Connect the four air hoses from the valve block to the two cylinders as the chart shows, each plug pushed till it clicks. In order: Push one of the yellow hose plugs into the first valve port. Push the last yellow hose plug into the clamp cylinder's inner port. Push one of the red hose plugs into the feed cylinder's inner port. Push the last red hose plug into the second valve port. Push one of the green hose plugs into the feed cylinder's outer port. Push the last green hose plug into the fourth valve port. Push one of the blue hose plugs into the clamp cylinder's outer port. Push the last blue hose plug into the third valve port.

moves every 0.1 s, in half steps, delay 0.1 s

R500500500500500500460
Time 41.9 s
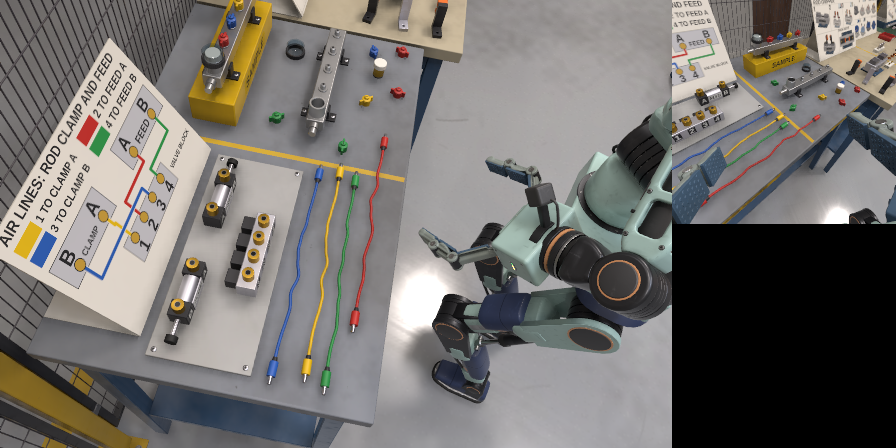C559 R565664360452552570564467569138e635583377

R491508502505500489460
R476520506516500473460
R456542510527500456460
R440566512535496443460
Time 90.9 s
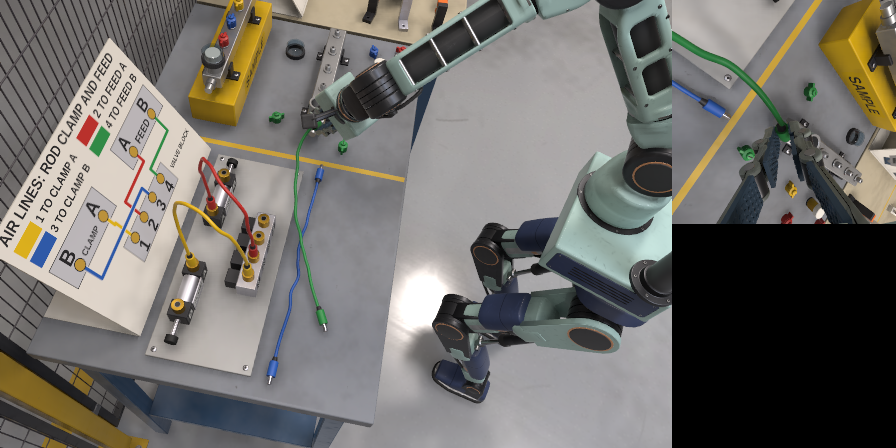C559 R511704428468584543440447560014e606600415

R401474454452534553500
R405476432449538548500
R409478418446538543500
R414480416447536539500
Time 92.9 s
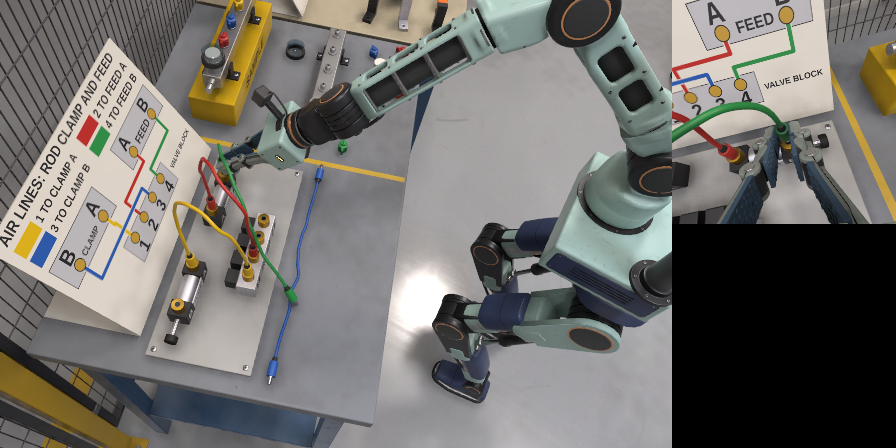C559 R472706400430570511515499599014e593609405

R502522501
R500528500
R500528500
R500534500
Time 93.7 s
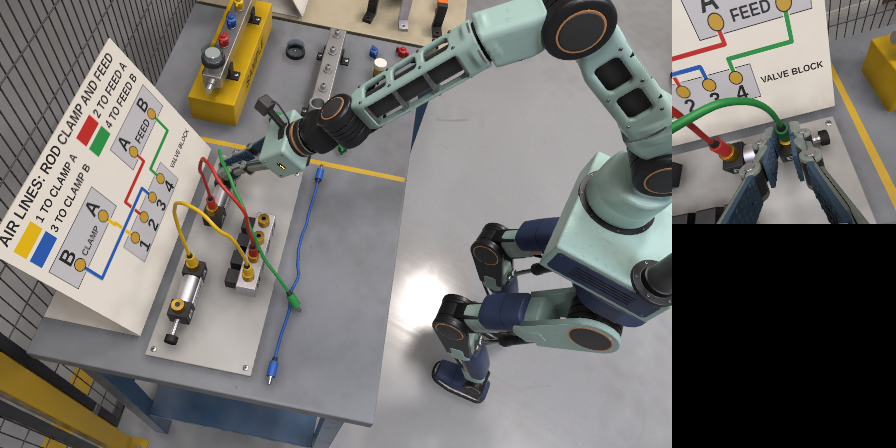C559 R472711400428569512515499599014e591610401

R500516500
R500504500
R500502500
hold
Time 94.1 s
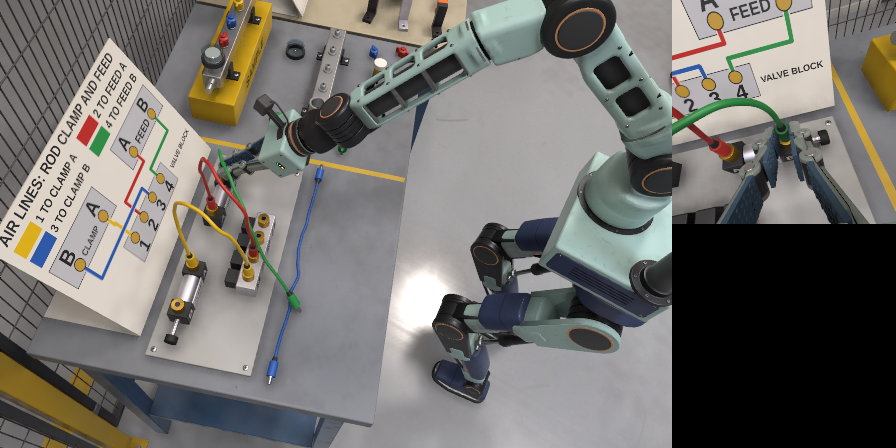C559 R472711400429570512515499599014e592610402

hold
R500502500501500498514
R500502500501500498512
hold
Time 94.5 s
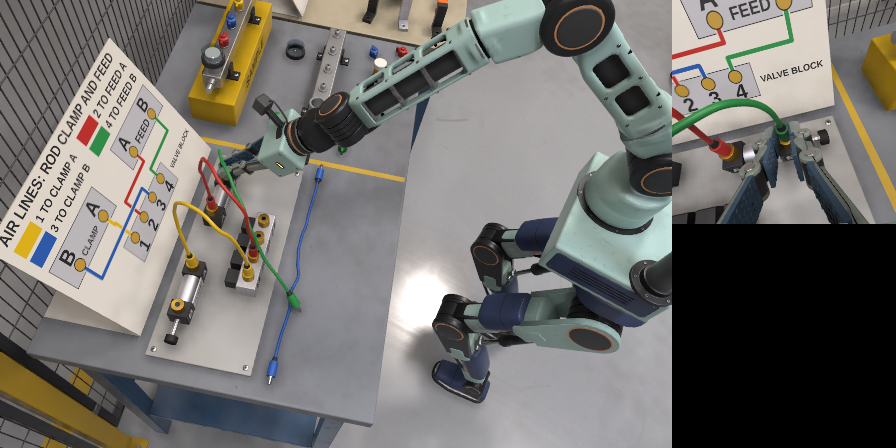C559 R472710400430570512515499599014e591610403

hold
hold
hold
R520476495498500499505
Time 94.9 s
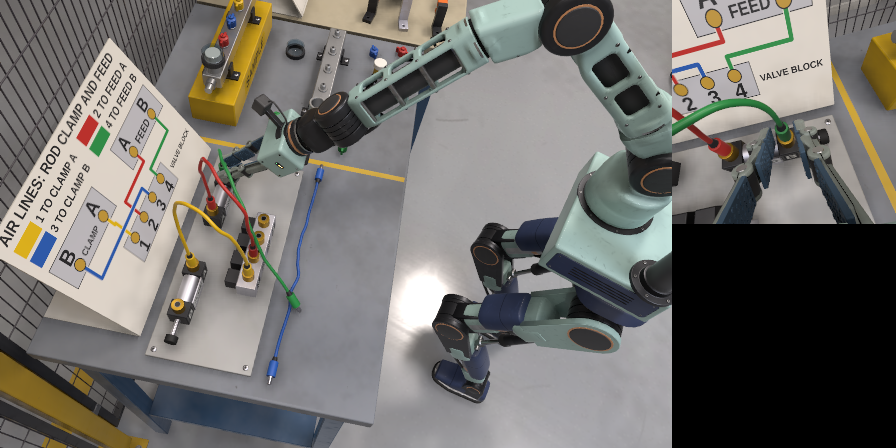C559 R472711400430571512515498599026e591610403

R540454484492500500500
R555454453474500497500
R559478421457498492500
R557492402449496490500
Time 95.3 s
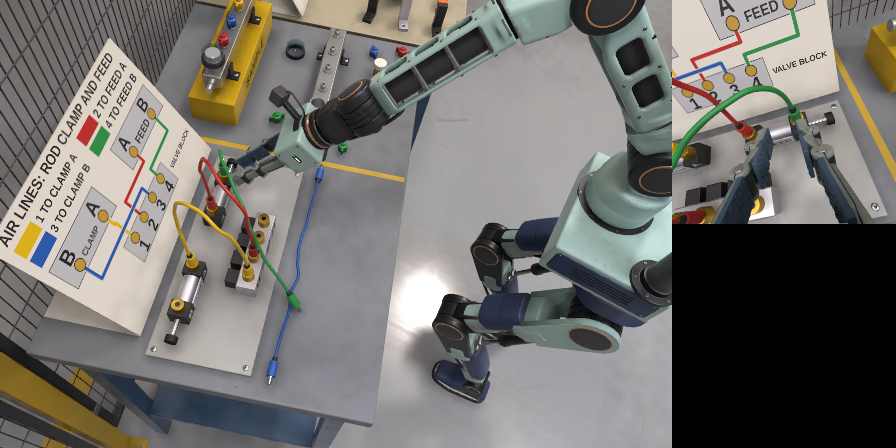C559 R481703393431573502515512598031e599603406

R555496393446498487500
R555500393453504474500
R557500393465508461500
R561506394481508451500
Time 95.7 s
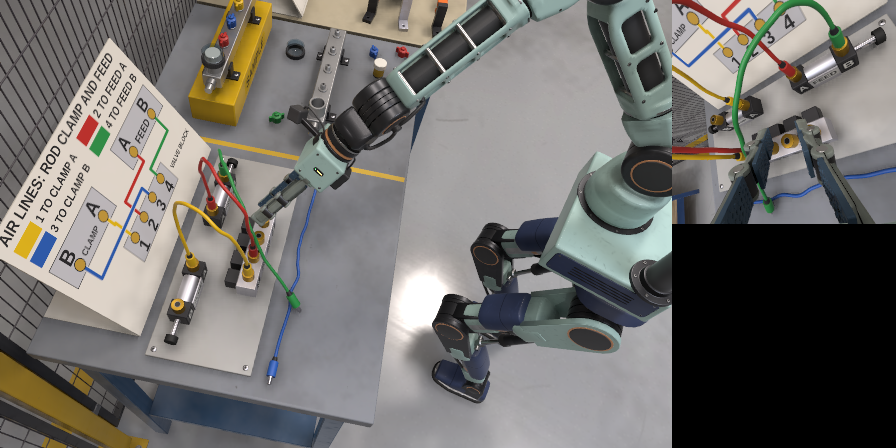C559 R493702371442578477521542588031e603604420

R563514399495506445500
R559518408501504446500
R548522424501504452500
R528530452497502466500
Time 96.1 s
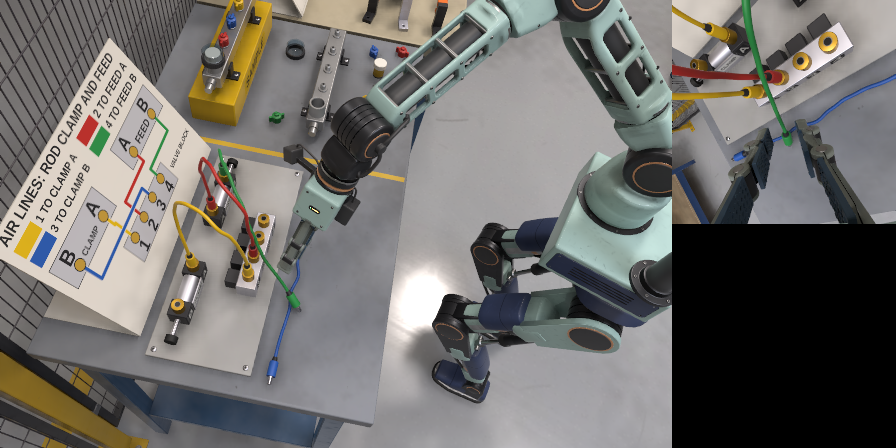C559 R506705351474593476540534585031e594611417

R509534476493500479500
R500524492494500490500
hold
hold
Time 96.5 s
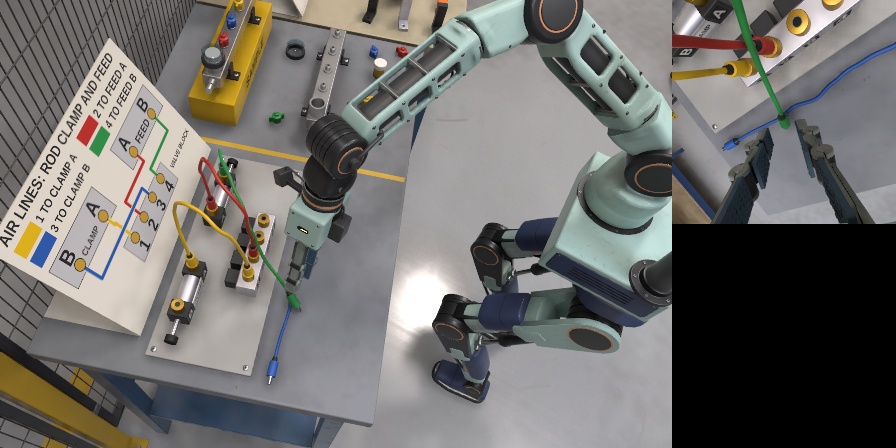C559 R508710346487595473545530584031e587619413

hold
hold
hold
R497520495499502498500
R494542490497504497500
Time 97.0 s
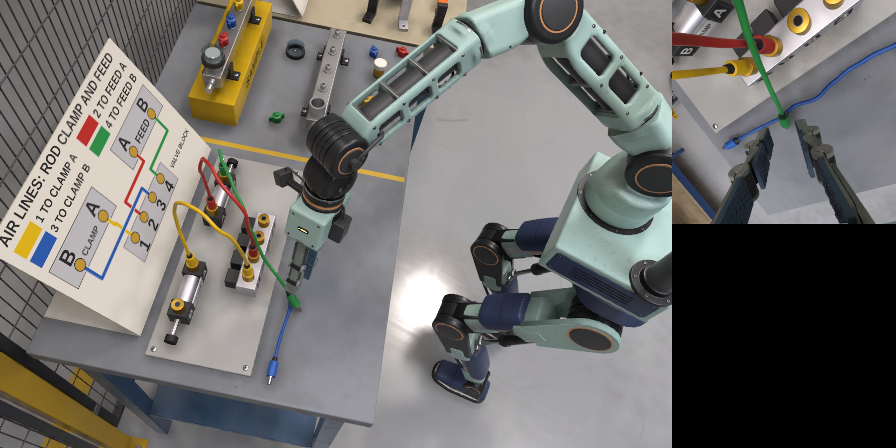C559 R508710346487595473545530584031e587619413

R493548488497504497500
R494540490
R496534491498500499500
R496530491498500499475
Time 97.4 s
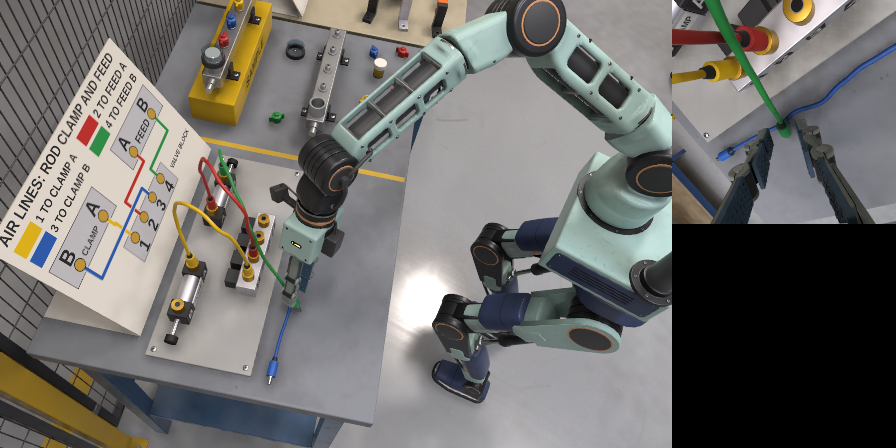C559 R507720343488595471548531582031e583625412

R497518495
hold
hold
hold
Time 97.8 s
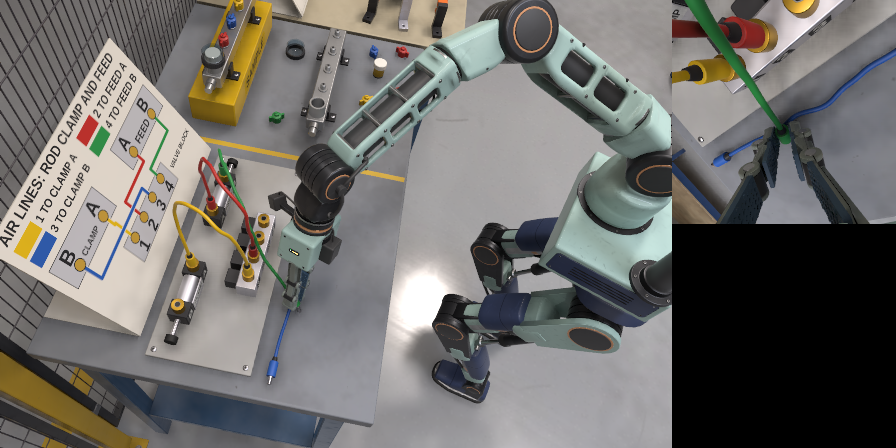C559 R506723342488595471548531582015e581628412

hold
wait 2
R499470502503490513500
R495440511507480527500
R488426542511474541500
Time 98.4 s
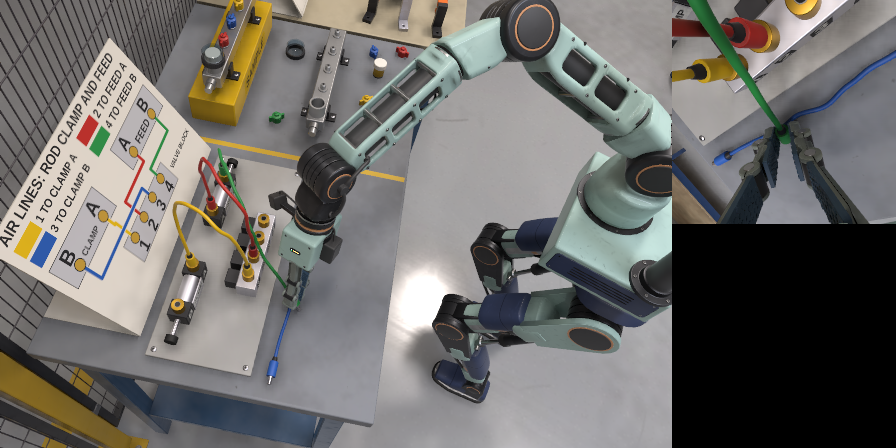C559 R506721342485594471544533583014e583625413

R478430571515472550500
R469434587518468553500
R464440590521466552500
R458444592522464548500
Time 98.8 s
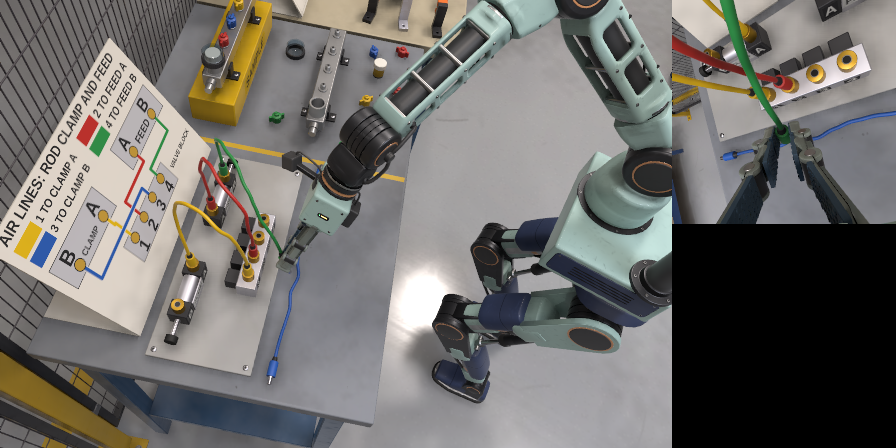C559 R502706355458587475513533594014e597610420

R457450588524464542500
R462468575523466536500
R473490559523468529500
R486514534519474520500
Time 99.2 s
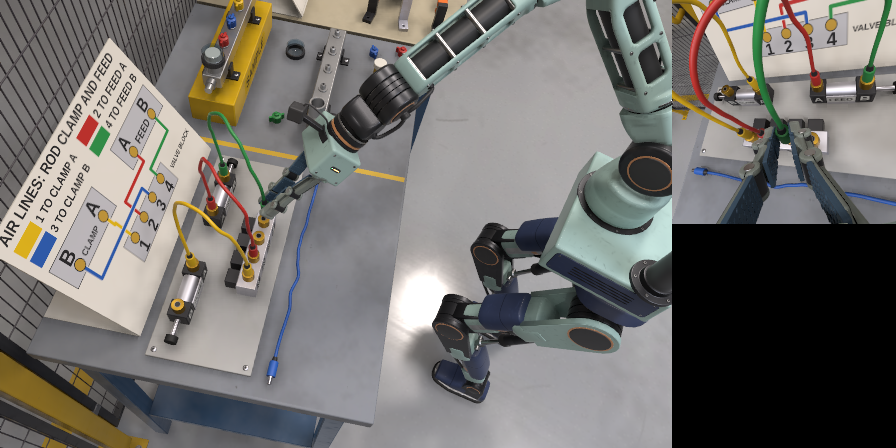C559 R493695374438575475479515597014e606606429

R494526513517482513500
R498520501510492507500
hold
hold
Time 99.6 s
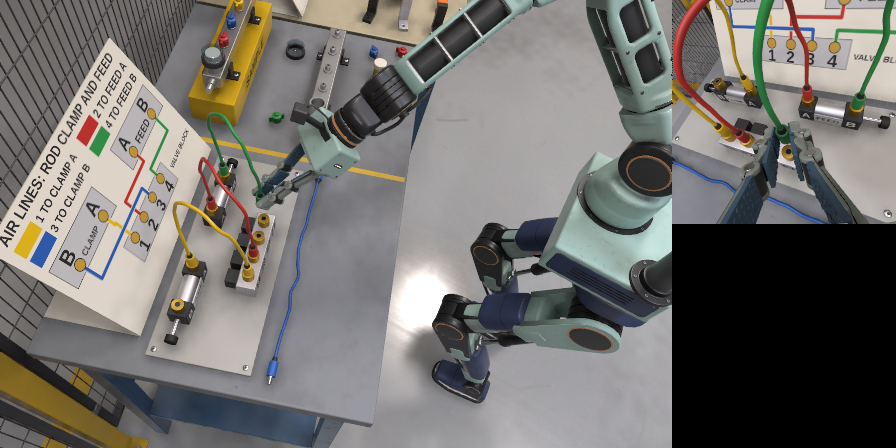C559 R491699378434570474464500593014e606606429

hold
R500500500500500500500
hold
R502508499
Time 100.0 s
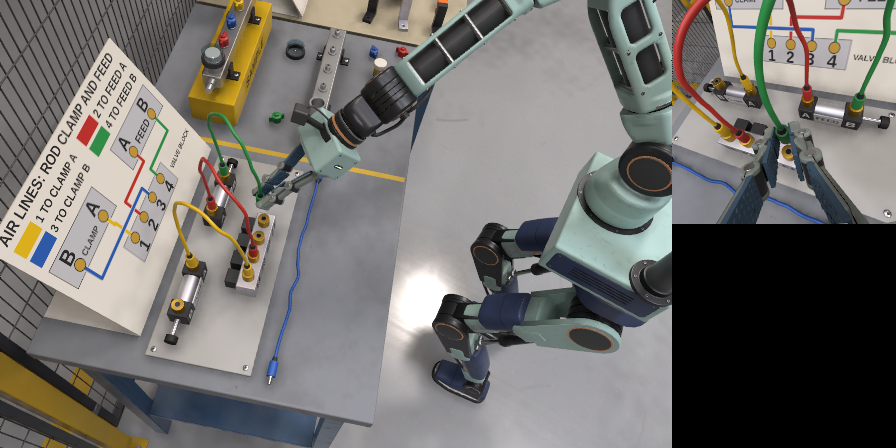C559 R491699378434570475464500593014e606605429

R505524495
R504534493
R501530496
R502526499
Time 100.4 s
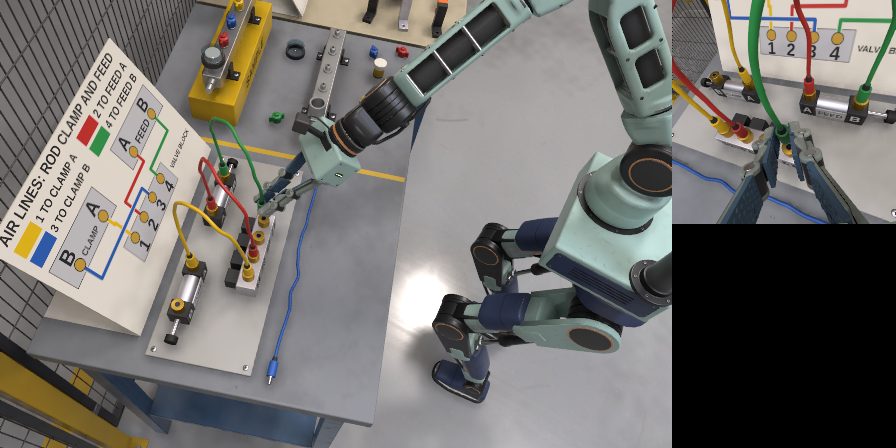C559 R492704377434570474464500593014e605604424

R502522501
R500520500e490488441
R500522500e490490433
R498526499e488496439
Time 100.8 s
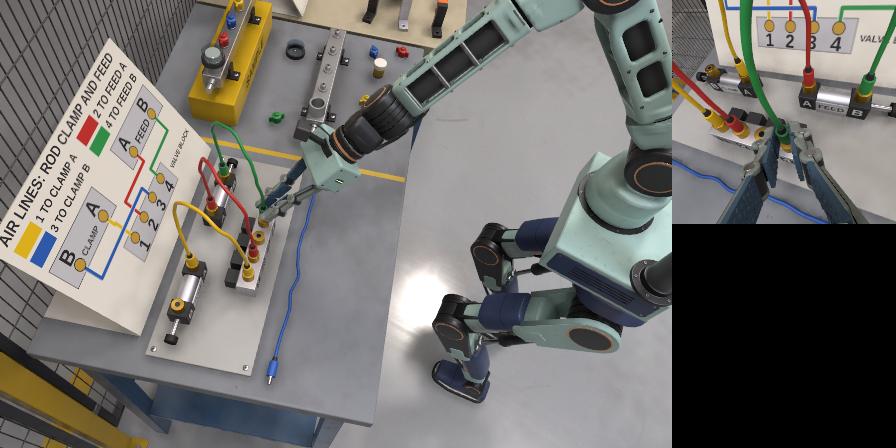C559 R492708378433570474464500593014e603602414

R498524499e487502457
R498530499e485508473
R496534499
R498532499
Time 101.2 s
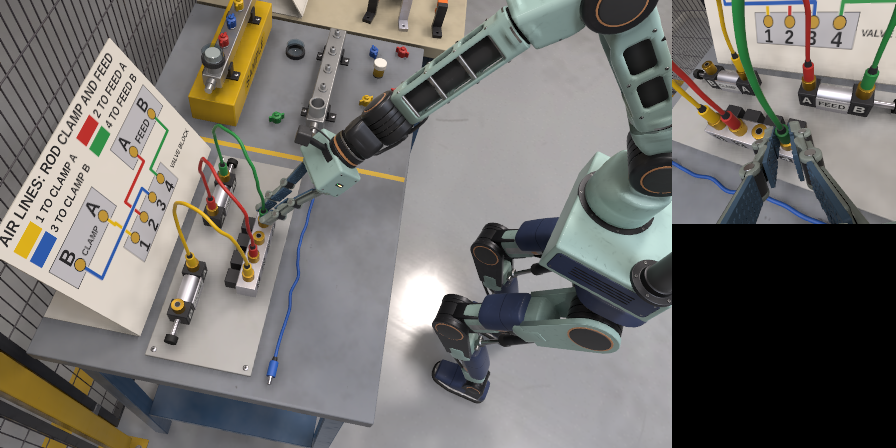C559 R492711378433569474464500593014e601601404

hold
hold
R496516499
R496504499
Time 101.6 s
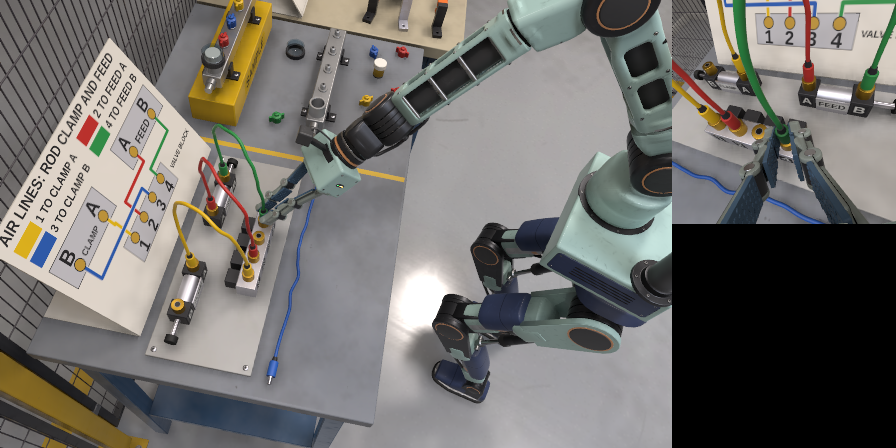C559 R492711378432569474464500593014e601601403

R498502499
R498500499
hold
hold
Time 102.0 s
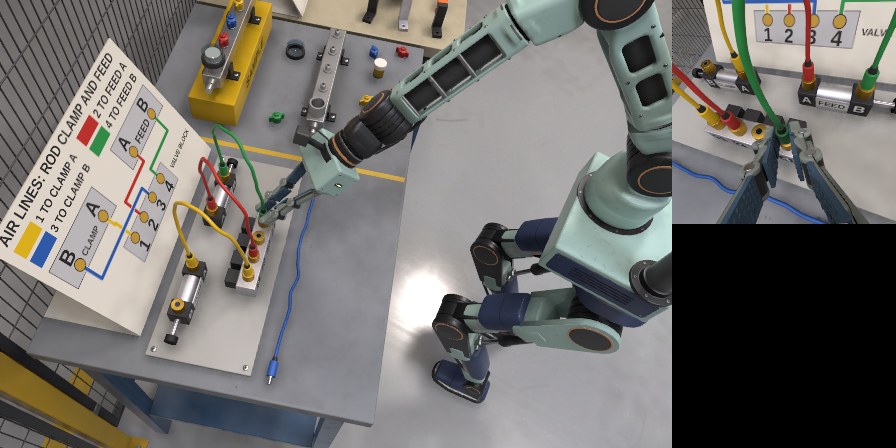C559 R492711377434570475464500593014e601601406

R498502499500500500514
R498502499500500500512
hold
hold
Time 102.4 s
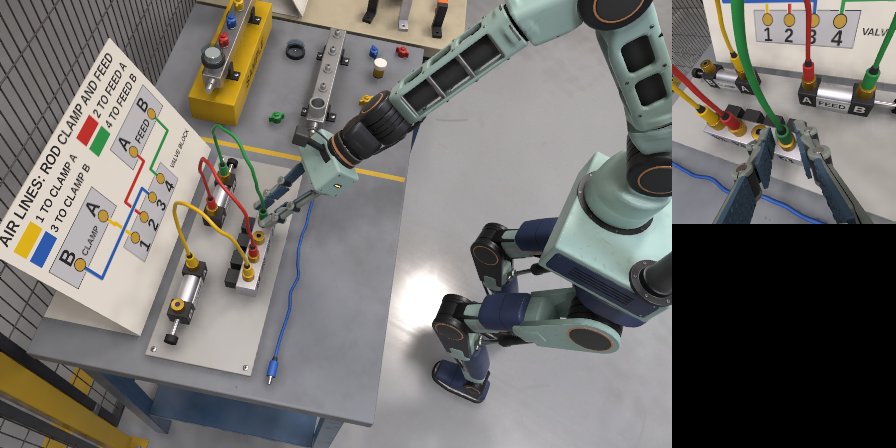C559 R492711377434570475464500593027e601601406

hold
hold
R509488505515484506505
R519474507530468512500
R526466505541454516500
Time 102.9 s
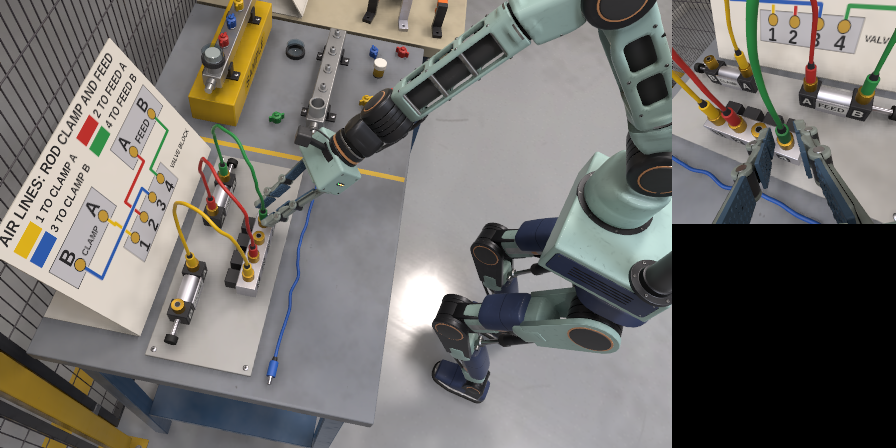C559 R493709378433570475457491590030e602600406

R529470500547444519500
R529478485546438521500
R526490468539434523500
R522500452534432526500
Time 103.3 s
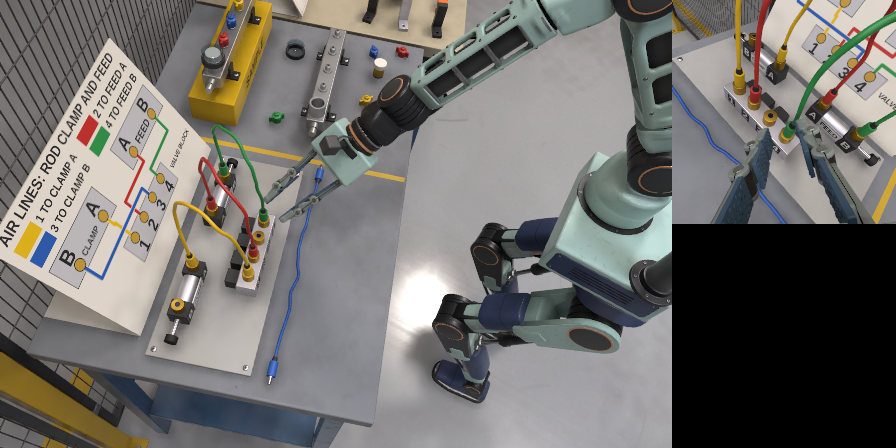C559 R499703376434569469429457556032e609595404

R518504449531432530500
R516504449531432531500
R515506452532434534500
R512504458533436536500
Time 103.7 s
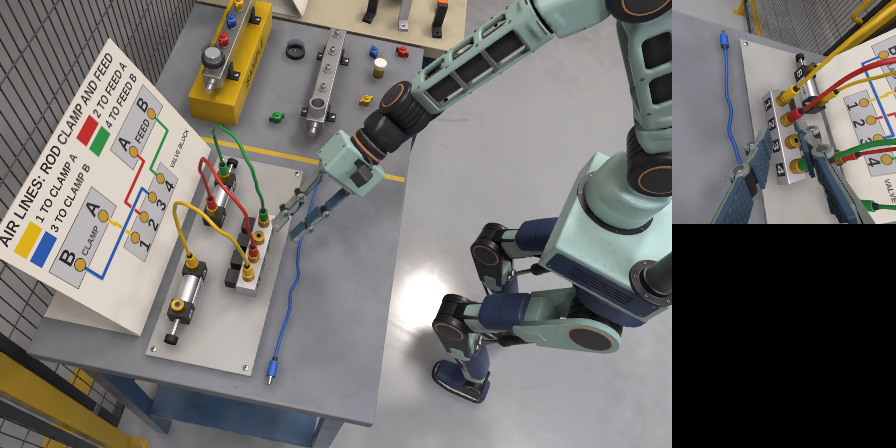C559 R503704365439564453427432503032e608596404

R507504460535438537500
R503504466537440539500
R500504471537442539500
R499502475537442539500
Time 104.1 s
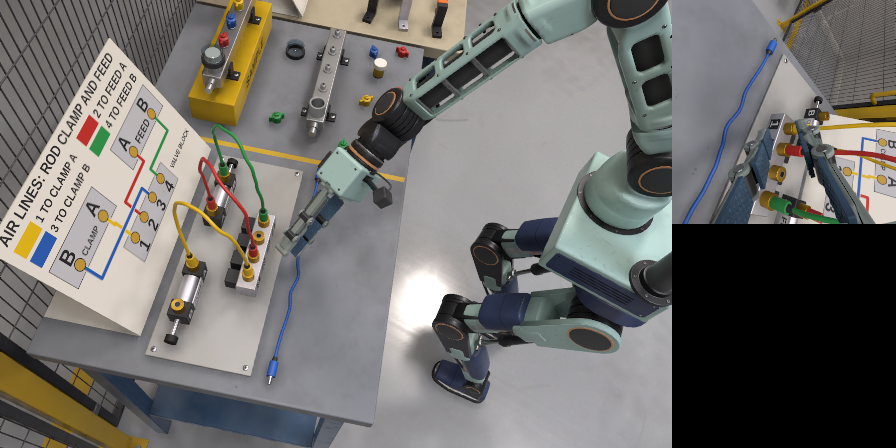C559 R505704357445561443459421455032e604598405

R497502474536442541500
R495504472536442541500
R496506470536440541500
R496508463536438541500
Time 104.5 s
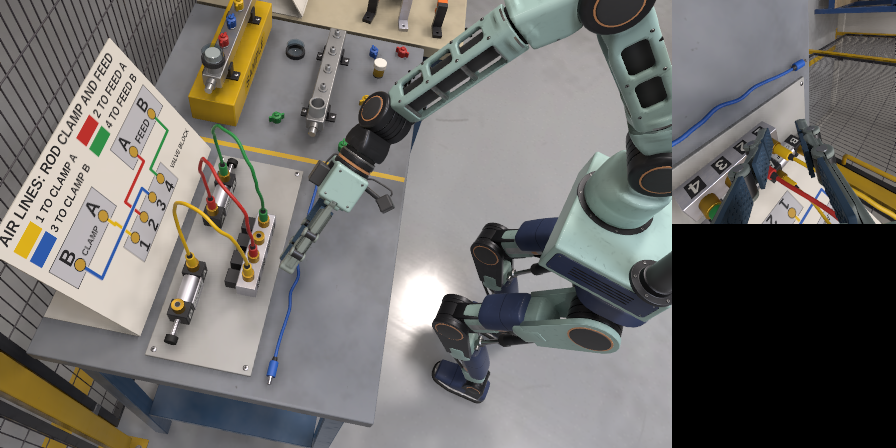C559 R504705351453562437510433427032e601601404

R495512457533440538500
R494516448532438536500
R493520442532436534500
R493522436530434533500
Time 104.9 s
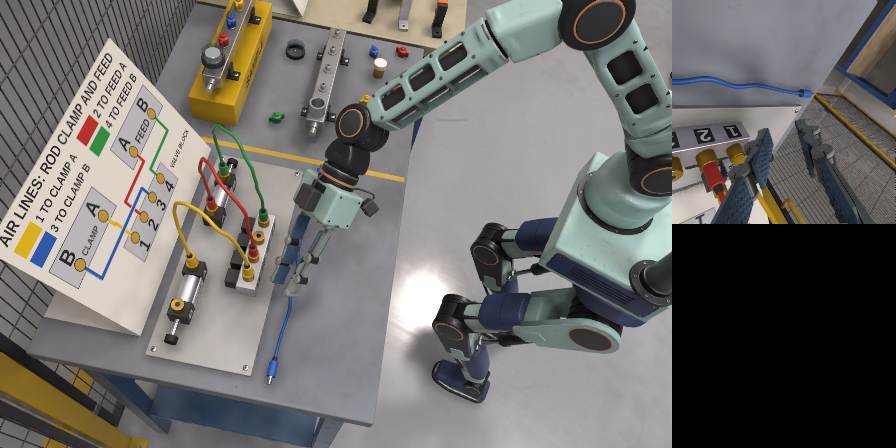C559 R503708341465566433562462431032e595606401

R494522434527434530500
R494524440519438528500
R494526446511444526500
R496526462505458520500
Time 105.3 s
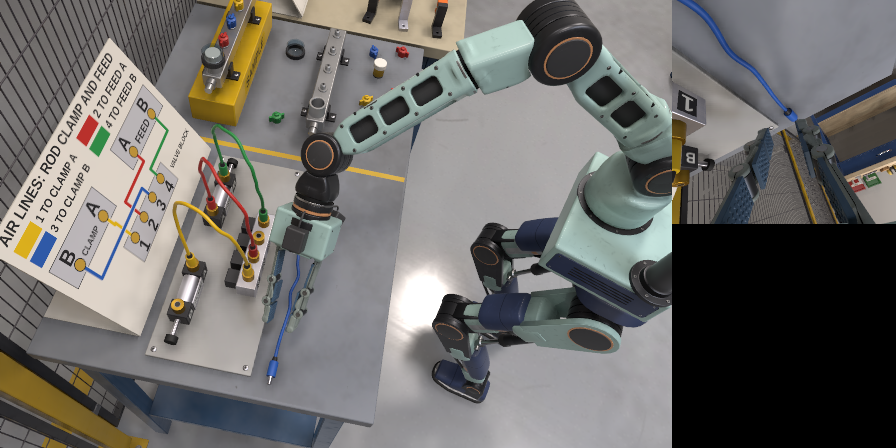C559 R502714327483572433593490466032e587615394

R497522472500472515500
R497512487497486510500
hold
hold
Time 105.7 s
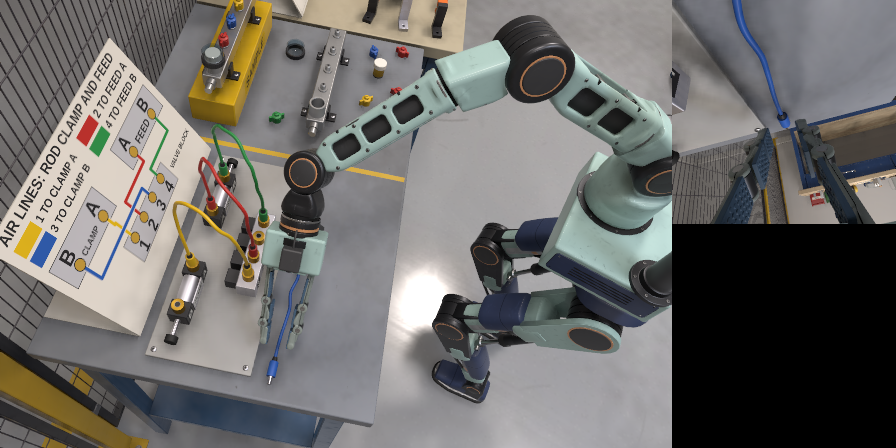C559 R501717322488571430599500484032e582623392

hold
R498514485500500500500
R496528470500498500500
R495532465
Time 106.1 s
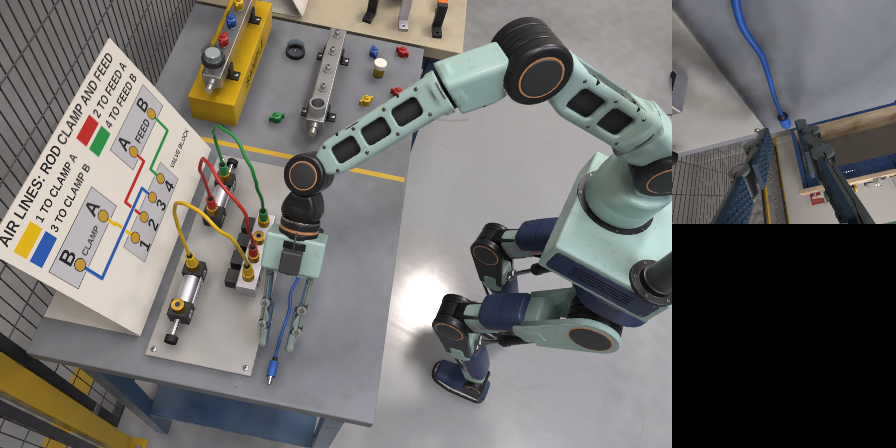C559 R501719320488571430599500484032e581624392

R495528472498498499500
R499524475
R498520479500500500475
R497512487
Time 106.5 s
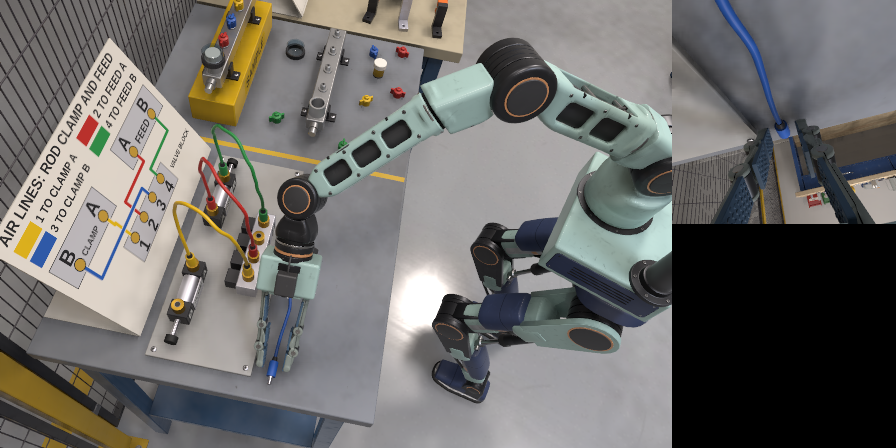C559 R500725314490570429599499485031e578630389

hold
hold
hold
hold
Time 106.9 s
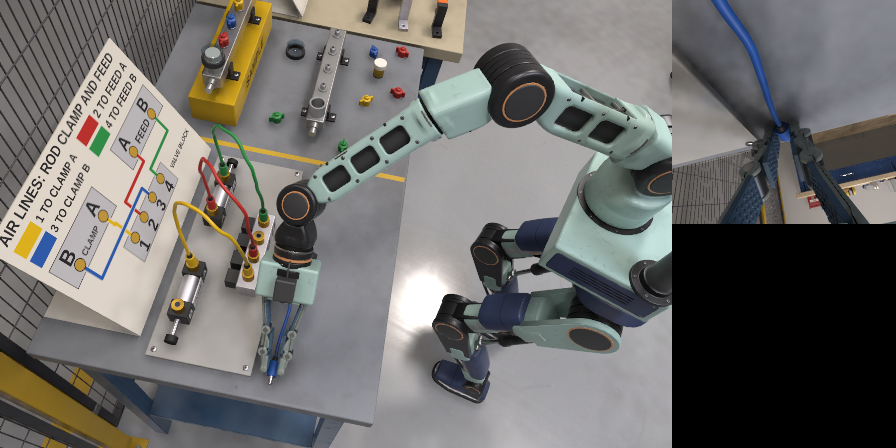C559 R500726313490570430599500485014e577631388

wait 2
R498466499510494515500e519462485
R494432500520486531500e539432471
R476408495532482540500
R457402490539480546500
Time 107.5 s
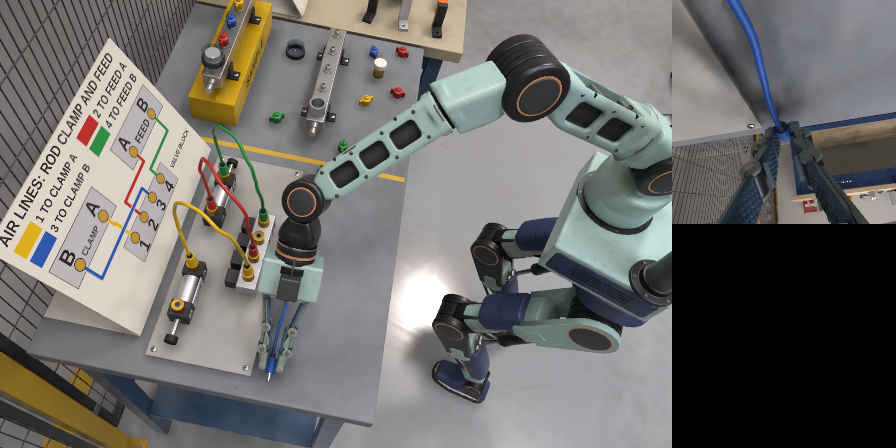C559 R499719313485574434599512490014e581624385

R444396486545478548500
R439396487547474548500
R435402486547468548500
R437416489550462545500
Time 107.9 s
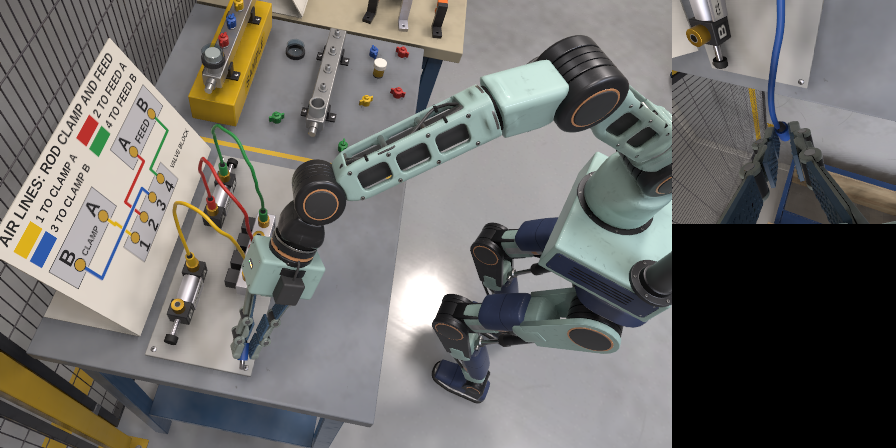C559 R488697311467583455588544517014e591614372

R440434492551456541500
R444452499552452537500
R448480523555456534500
R450504546557460533500
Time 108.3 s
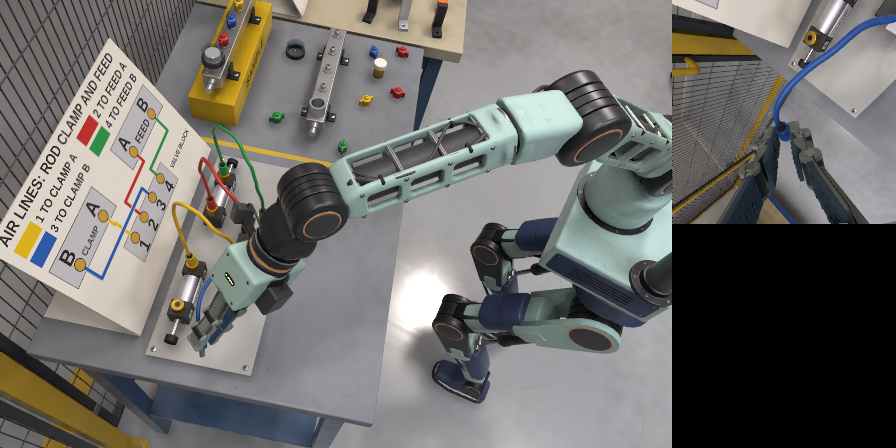C559 R476682309452584473559553561014e590620362

R451530569562468532500
R455550585565474529500e511506468
R463556581559480525500
R471554567551484518500
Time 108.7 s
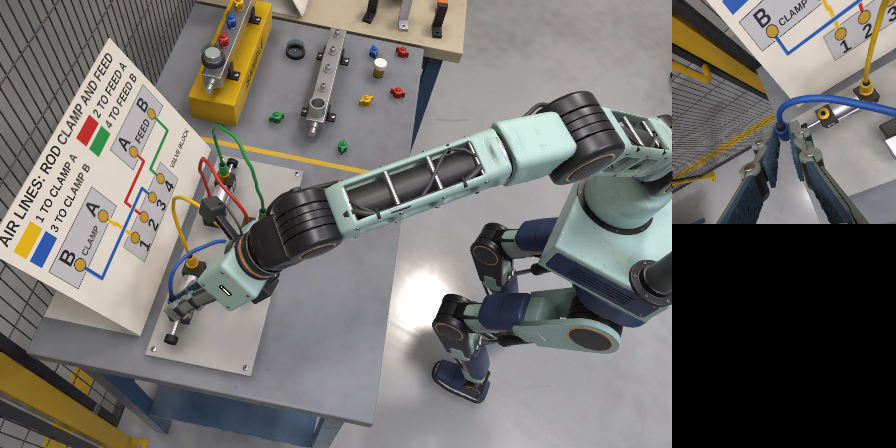C559 R465688323438578497529527592014e590623357

R485550539537486510500
R494544515522490504500
R501526504512494503500
R502510501504498501500
